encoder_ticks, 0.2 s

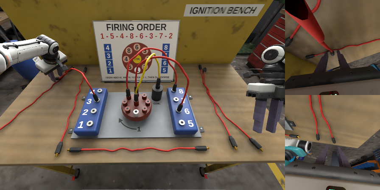R joints 105 60 -125 81 111 -109 15, 327 -446 83, -64 -1 -77, 2 -100 0, 38. L joints 90 30 -122 36 86 -62 -102, 671 506 27, 22 44 -87, -90 44 0, 38. Torso joints 375. Base. Head 0 50. Camera 147 0 490, 64 0 -77, 0 -100 0
3238,2735,631,2968,3314,812,2220,38,3070,2391,662,2458,3031,1342,883,38,375,0,0,2048,2048,2618

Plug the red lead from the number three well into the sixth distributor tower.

3238,2735,631,2967,3314,812,2220,38,3063,2389,665,2448,3031,1348,878,38,375,0,0,2048,2047,2617
